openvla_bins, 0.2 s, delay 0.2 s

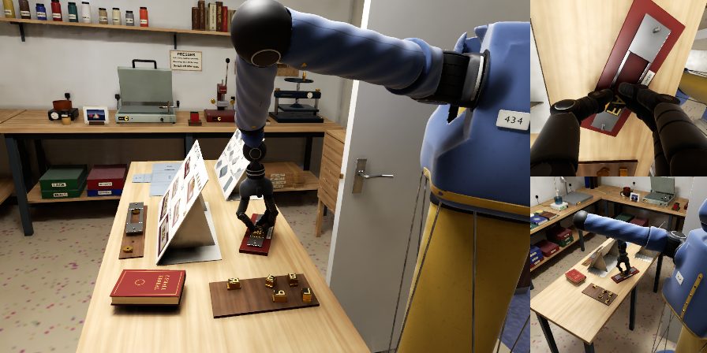R -25 163 1211, 3 93 36, 97 -12 23, 13, tips 0 -20 177, 15 9 175, -15 22 178. Base. Camera 624, 6 -94 -35

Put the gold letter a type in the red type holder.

128 127 128 129 128 127 25 128 122 129 128 129 128 128 136 130 128 128 128
